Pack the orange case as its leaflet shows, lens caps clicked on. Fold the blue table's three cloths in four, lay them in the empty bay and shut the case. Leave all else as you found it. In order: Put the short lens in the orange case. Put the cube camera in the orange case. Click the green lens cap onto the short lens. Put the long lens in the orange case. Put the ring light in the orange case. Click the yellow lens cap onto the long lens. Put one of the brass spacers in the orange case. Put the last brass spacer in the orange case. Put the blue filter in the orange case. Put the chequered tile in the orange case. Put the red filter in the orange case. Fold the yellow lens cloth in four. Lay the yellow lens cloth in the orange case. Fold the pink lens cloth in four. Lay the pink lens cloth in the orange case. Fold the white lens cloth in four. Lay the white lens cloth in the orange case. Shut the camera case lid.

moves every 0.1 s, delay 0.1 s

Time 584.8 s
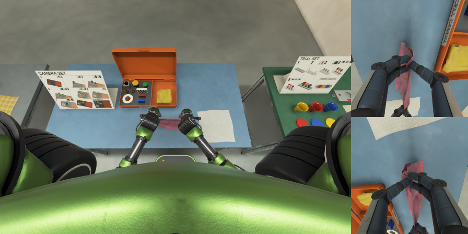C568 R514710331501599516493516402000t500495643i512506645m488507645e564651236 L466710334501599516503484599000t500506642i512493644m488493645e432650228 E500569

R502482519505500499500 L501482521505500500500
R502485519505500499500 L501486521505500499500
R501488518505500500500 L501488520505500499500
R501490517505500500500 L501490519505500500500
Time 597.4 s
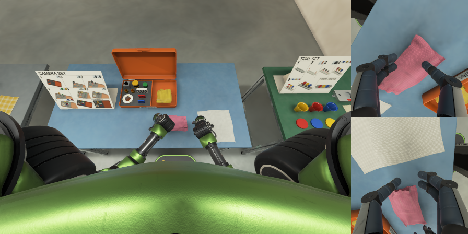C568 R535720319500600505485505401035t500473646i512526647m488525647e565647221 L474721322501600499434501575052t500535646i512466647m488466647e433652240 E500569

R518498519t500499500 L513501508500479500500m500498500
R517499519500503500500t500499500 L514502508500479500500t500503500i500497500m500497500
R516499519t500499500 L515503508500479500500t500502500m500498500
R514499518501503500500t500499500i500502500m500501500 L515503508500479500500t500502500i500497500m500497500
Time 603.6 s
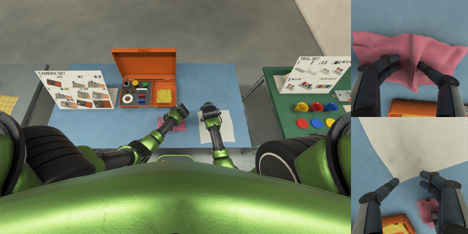C568 R548720341500600505476505403043t500469646i512530646m488529647e554652236 L488734330501600500400501498032t500523643i512474645m488474645e454651266 E500569

Lt500501502i500500501m500501501
Lt500505502i500497501m500497501
Lt500509502i500494501m500494501
Lt500510502i500494501m500494501
Lt500510501i500494500m500494500
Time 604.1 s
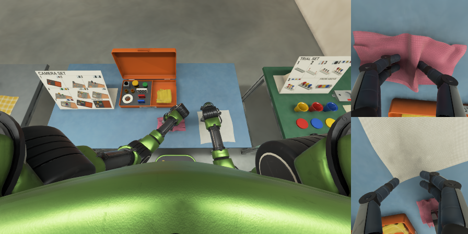C568 R548720341500600505476505403043t500469646i512530646m488529647e554652236 L488734330501600500400501498037t500526645i512472646m488472646e454651267 E500569

Lt500509501i500495500m500497500
Lt500508501
Lt500507501i500499500
Lt500499500i500502500m500502500
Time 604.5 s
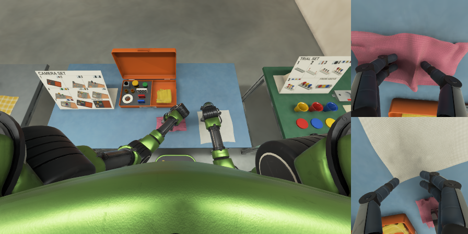C568 R548720341500600505476505403043t500469646i512530646m488529647e554652237 L488734331501600500400501498049t500533645i512467646m488468646e454651267 E500569

Lt500492499i500506499m500505499
Lt500486497i500509498m500509498
Lt500486497i500509498m500509498
L500501499500500499500t500489498i500508499m500508499
Lt500496500i500505500m500505500
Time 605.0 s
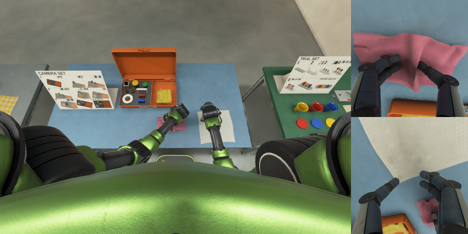C568 R548720341500600505476505403043t500469646i512530646m488529647e554652236 L488734330501600500400501498027t500520642i512476644m488477644e454651266 E500569

Lt500500501m500502501
Lt500502502i500501501
Lt500502502i500500501
Li500499501m500499501
Lt500502501
hold
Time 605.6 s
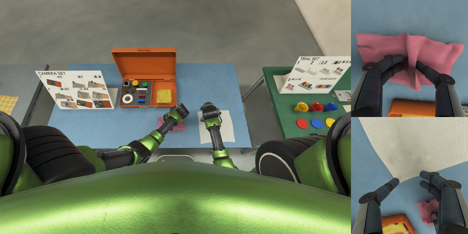C568 R548720341500600505476505403043t500469646i512530646m488529647e554652236 L488734330502600500400502498022t500518644i512479646m488480646e454651266 E500569

Lt500503501i500499501
L499501499500500499500t500505501i500498501m500497501
Lt500506502
L499501499500500498500i500497501m500497501
Lt500503502i500500501m500500501
Lt500503501
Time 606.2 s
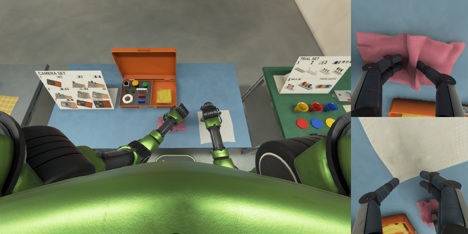C568 R548720341500600505476505403043t500469646i512530646m488529647e554652237 L488734331503600500400503498027t500521645i512477647m488477647e453651266 E500569

Lt500500501i500502499m500502499
Lt500494498i500506498m500506498
L499502499500500499500t500489497i500509497m500509497
Lt500489496i500509497m500509497
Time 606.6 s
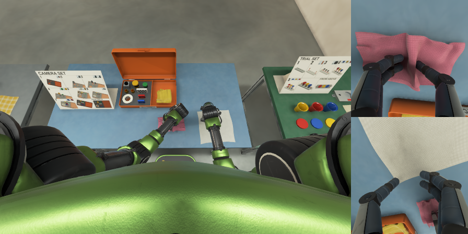C568 R548720341500600505476505403043t500469646i512530646m488529647e554652237 L488734331503600500400503498020t500518644i512481646m488481646e453651266 E500569

L499500499500500498500t500492497i500507498m500507498
Lt500495498i500505499m500505499
Lt500497500i500504500m500504500
L500500498500501499500t500497500i500503500
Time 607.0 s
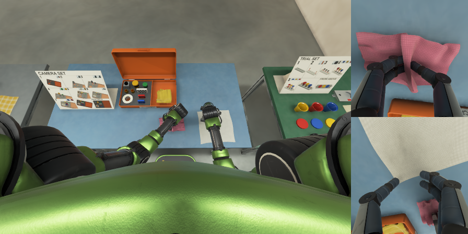C568 R548720341500600505476505403043t500469646i512530646m488529647e554652236 L488734330505600500400505498002t500508641i512489643m488489643e453651265 E500569

Lt500497500i500503500m500503500
Lt500496499i500504499m500504499
hold
Lt500496499i500504499m500504499
hold
Li500504499
Lt500495498m500505499
hold
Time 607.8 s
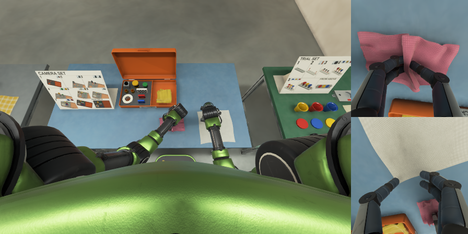C568 R548720341500600505476505403043t500469646i512530646m488529647e554652236 L488734330506600500400506499000t500507642i512491645m488491645e453651265 E500569

Li500505499
hold
Lt500494498
Lm500505498
hold
Li500505498
Lm500506498
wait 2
L499498499501500500500
L499495500
L499492500501501501500
L500490500501501501500
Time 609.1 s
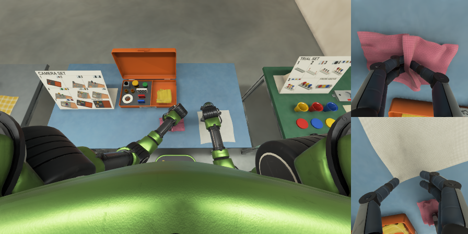C568 R548720341500600505476505403043t500469646i512530646m488529647e554652236 L488733330506600500400506499000t500507642i512491645m488491645e452651265 E500569

L500490500502501501500t500493497
L500489500502501501500
L500489500502501502500i500506498
L500488500
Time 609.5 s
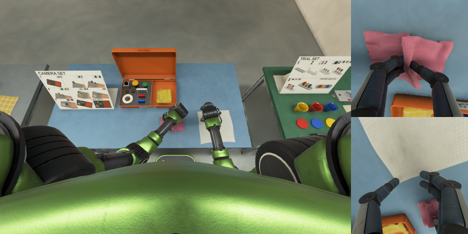C568 R548720341500600505476505403043t500469646i512530646m488529647e554652236 L488730330505600502400505500000t500507642i512491645m488491645e452652264 E500569

L500488501501502502500
L499487501501502501500
L499487501502502501500
L499486501502502501500
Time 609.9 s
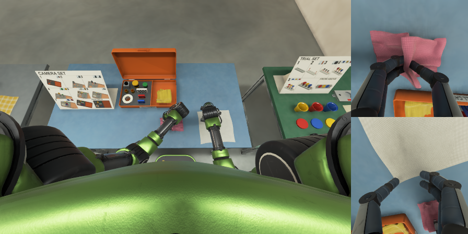C568 R548720341500600505476505403043t500469646i512530646m488529647e554652236 L488726331503600503400503502000t500507642i512491645m488491645e452652263 E500569

L499485501502503501500
L499483501502503501500
L499482501502504500500
L499481502503504500500
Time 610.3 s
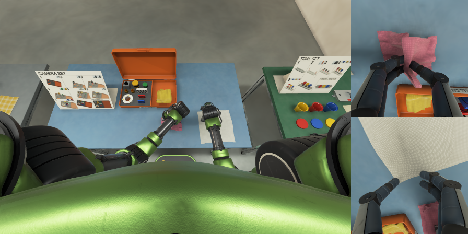C568 R548720341500600505476505403043t500469646i512530646m488529647e554652236 L488721332502600506400502505000t500507642i512491645m488491645e450652262 E500569

L499480502503505500500
L498479503503506500500
L497478503503507499500
L497478504503507499500
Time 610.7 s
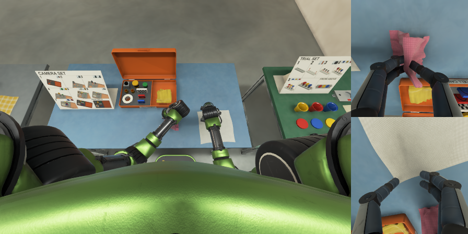C568 R548720341500600505476505403043t500469646i512530646m488529647e554652236 L488716333502600508401502510000t500507642i512491645m488491645e449652260 E500569

L497477505504508499500
L497477506504509499500
L496478507504511499500
L495479508504512500500
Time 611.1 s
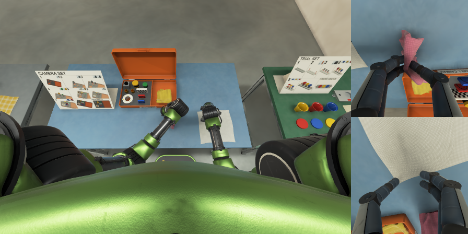C568 R548720341500600505476505403043t500469646i512530646m488529647e554652236 L487708335505599512402503521000t500507642i512491645m488491645e447653258 E500569

L494479511504513500500
L494480512503512501500
L495485510503509501500
hold
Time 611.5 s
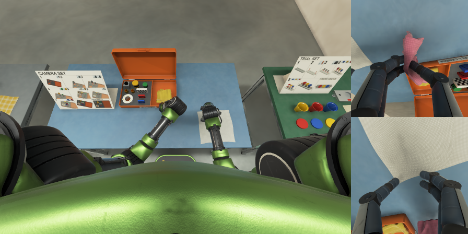C568 R548720341500600505476505403043t500469646i512530646m488529647e554652236 L485702339506599514406501533000t500507642i512491645m488491645e446653257 E500569

hold
hold
hold
hold
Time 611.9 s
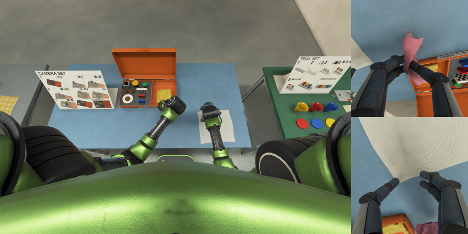C568 R548720341500600505476505403043t500469646i512530646m488529647e554652236 L485701339506599515406500535000t500507642i512491645m488491645e446653256 E500569

hold
hold
L500500498
hold
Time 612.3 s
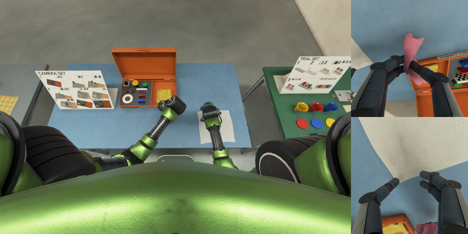C568 R548720341500600505476505403043t500469646i512530646m488529647e554652236 L485701339506599515406500535000t500507642i512491645m488491645e446653256 E500569

hold
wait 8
L497493506501505500500
L494487513502510501500
L491483520503515502500
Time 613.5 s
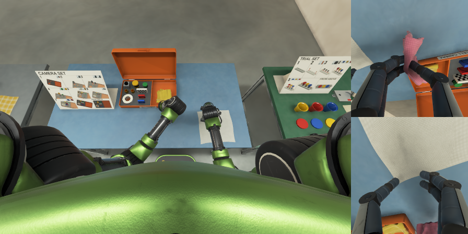C568 R548720341500600505476505403043t500469646i512530646m488529647e554652236 L485700340506599516407500537000t500507642i512491645m488491645e446653256 E500569

L490483524504517503500
L490485527505518503500
L490488528505519504500
L490491529505519504500
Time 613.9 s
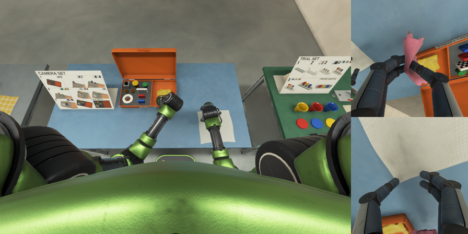C568 R548720341500600505476505403043t500469646i512530646m488529647e554652236 L482696347507598517414497551000t500507642i512491645m488491645e446653257 E500569

L491494530505519505500
L491496532505520505500
L491497534505520505500
L490498535505520505500
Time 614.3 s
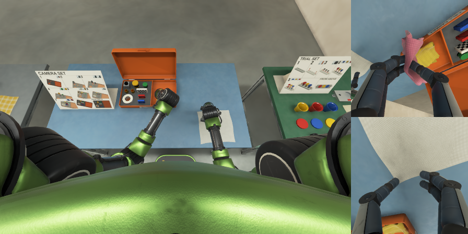C568 R548720341500600505476505403043t500469646i512530646m488529647e554652236 L480694356506598520427491567000t500507642i512491645m488491645e446653259 E500569

L490498536505519505500
L491498537505518505500
L492498537505518505500
L493498536504517505500
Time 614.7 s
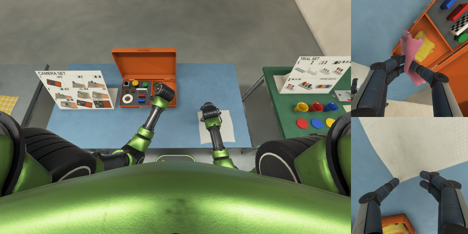C568 R548720341500600505476505403043t500469646i512530646m488529647e554652236 L477693368506597523443484581000t500507642i512491645m488491645e447652263 E500569

L494498535504516505500
L495499533504514505500
L495499531503512504500
L496500528503511504500
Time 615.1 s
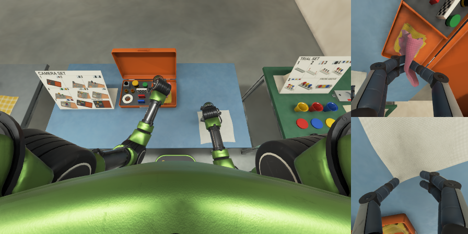C568 R548720341500600505476505403043t500469646i512530646m488529647e554652236 L475693381504596526461477589000t500507642i512491645m488491645e449651270 E500569

L496499527503510504500
L497500526502510504500
L498500525502509503500
L498501524502508503500
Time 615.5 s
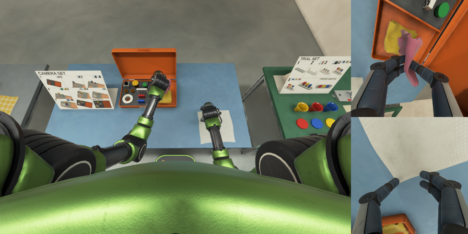C568 R548720341500600505476505403043t500469646i512530646m488529647e554652236 L474693388503596528471474592000t500507642i512491645m488491645e450650274 E500569

L498502523502507503500
L498502521501506503500
L498502520501506503500
L498502519501505502500
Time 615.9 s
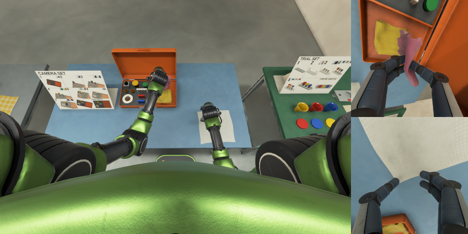C568 R548720341500600505476505403043t500469646i512530646m488529647e554652236 L473694397502596529480472594000t500507642i512491645m488491645e451647282 E500569

L499502519501505502500
L499502518501505502500
L499502517501505502500
L499502516501505502500
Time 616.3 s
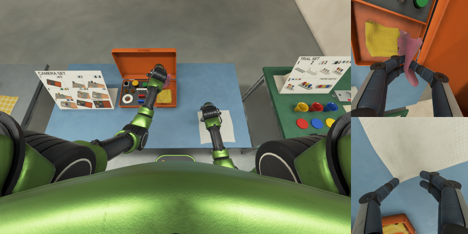C568 R548720341500600505476505403043t500469646i512530646m488529647e554652236 L473695402502596529486471595000t500507642i512491645m488491645e451646286 E500569

L500502516501505502500
L500502515501505502500
L500502515501505502500
hold
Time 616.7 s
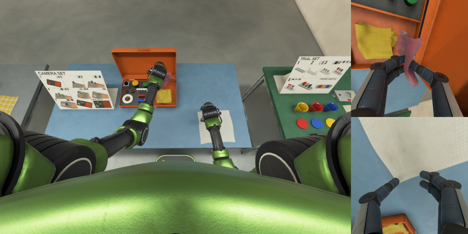C568 R556720339500600505475505403043t500469646i512530646m488529647e560652234 L481696407502595530493470595000t500507642i512491645m488491645e459644290 E500569

L500500506501502501500
hold
hold
hold
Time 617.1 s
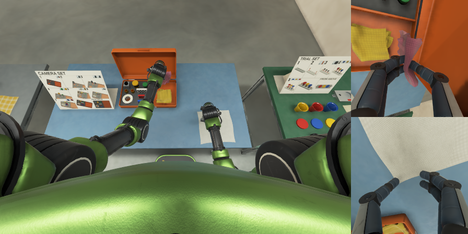C568 R556720339500600505475505403043t500469646i512530646m488529647e560652234 L481697410501595531496469595000t500507642i512491645m488491645e459642292 E500569

hold
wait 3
L499502501499500500500
L499504503
L499506505498501500500
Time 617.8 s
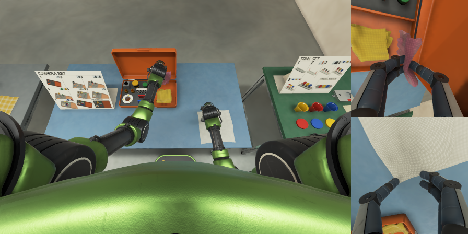C568 R556720339500600505475505403043t500469646i512530646m488529647e560652234 L481697410501595531496469595000t500507642i512491645m488491645e459642292 E500569

L500506506498501500500
L500506506497501501500
L500507505
L500508504498501501500
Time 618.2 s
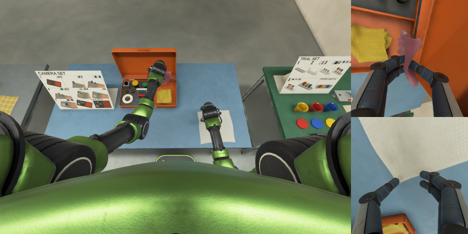C568 R556720339500600505475505403043t500469646i512530646m488529647e560652234 L481699412501596528497472596000t500507642i512491645m488491645e460641296 E500569

L500508503498501500500
L500508501
L499508500
L499509500
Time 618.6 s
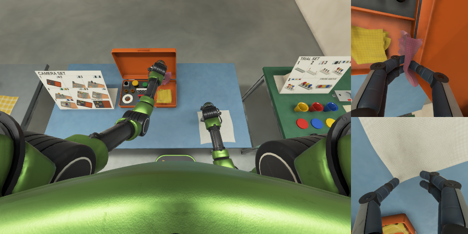C568 R556720339500600505475505403043t500469646i512530646m488529647e560652234 L482702413501597526498474597000t500507642i512491645m488491645e461639299 E500569

L499509500
L500509499
L500509497
L500508494501500500500
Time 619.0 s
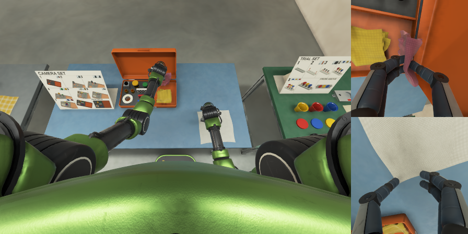C568 R556720339500600505475505403043t500469646i512530646m488529647e560652234 L481705413501597526498474597000t500507642i512491645m488491645e461638300 E500569

L500507490
L499507487502500500500
L499506485
L499506485502500500500
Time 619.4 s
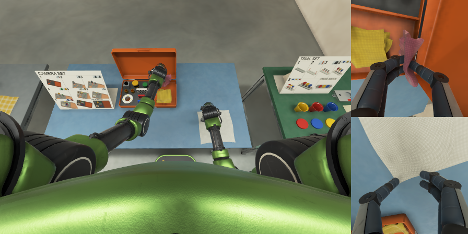C568 R556720339500600505475505403043t500469646i512530646m488529647e560652234 L481708411501596526498474596000t500507642i512491645m488491645e460639298 E500569

L500507484502500500500
L500506485503500500500
L500507484503500500500
L500506485503500500500
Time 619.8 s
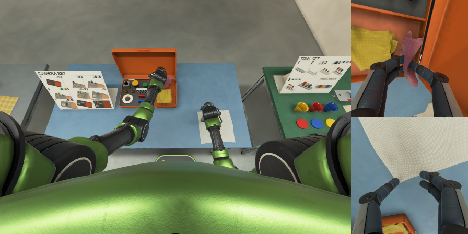C568 R556720339500600505475505403043t500469646i512530646m488529647e560652234 L481710407501596529498471596000t500507642i512491645m488491645e459642292 E500569

L500508484503500500500
L499508484
L499509484503500500500
L500509484
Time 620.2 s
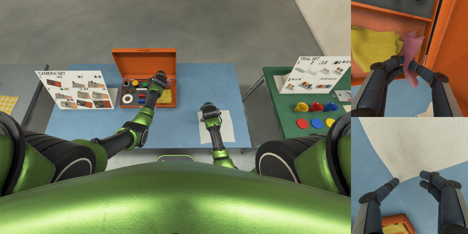C568 R556720339500600505475505403043t500469646i512530646m488529647e560652234 L481712403501595532498468595000t500507642i512491645m488491645e458645287 E500569

L500509484503500500500
L500510484
L500510484503500500500
L500509485
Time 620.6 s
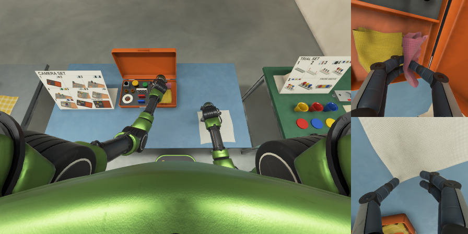C568 R548720341500600505476505403043t500469646i512530646m488529647e554652236 L473715399500594534497466594000t500507642i512491645m488491645e451647282 E500569

L499510485502500500500
L499509487502500500500
L499509487502500500500
L500508488502500500500
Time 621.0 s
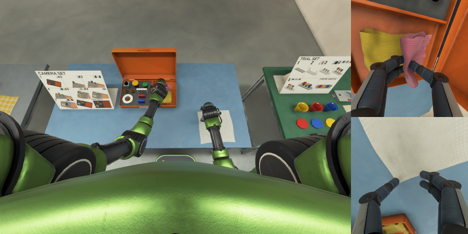C568 R548720341500600505476505403043t500469646i512530646m488529647e554652236 L473718395500593536497464593000t500507642i512491645m488491645e450649278 E500569

L500507489502500500500
L500507490
L500506491502500500500
L500506491
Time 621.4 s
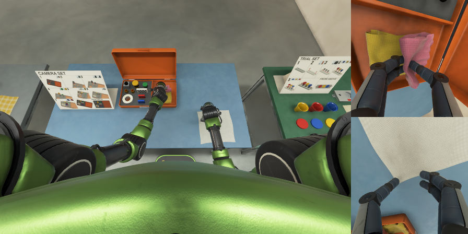C568 R548720341500600505476505403043t500469646i512530646m488529647e554652236 L473721391500592538497462592000t500507642i512491645m488491645e449650275 E500569

L500506491
L500505491501500500500
L500505492
L500504493501500500500
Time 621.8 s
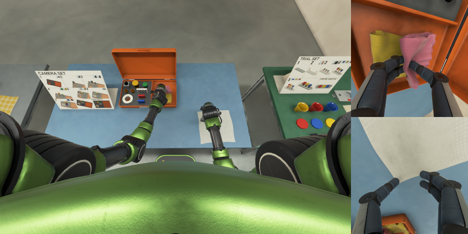C568 R548720341500600505476505403043t500469646i512530646m488529647e554652236 L473723389500592539497461592000t500507642i512491645m488491645e449650272 E500569

L500504494501500500500
L500503495501500500500
hold
hold
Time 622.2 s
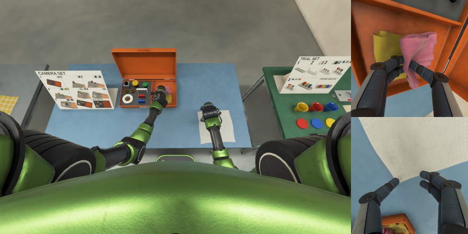C568 R548720341500600505476505403043t500469646i512530646m488529647e554652236 L473725387500592540497460591000t500507642i512491645m488491645e448651271 E500569

hold
hold
L499500497498500500500
L499501495496500500500t500494498
